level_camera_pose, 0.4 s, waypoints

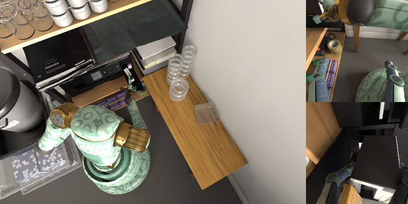R -159 1071 576, -5 24 97, -1 -97 24, 52, tips 0 -4 96, 0 59 89. L -262 1049 358, 73 58 36, 45 0 -90, 83, tips 0 50 96, 0 -49 97. Camera 1131, 0 93 36, 100 0 0
R460768394495524597499403524052t500500500i500500500 L434762339573558536545500410083t500500500i500500500

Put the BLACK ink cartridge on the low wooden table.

R463765388495525597502403525037t500527473i500472507 L434762339573558537545500411083
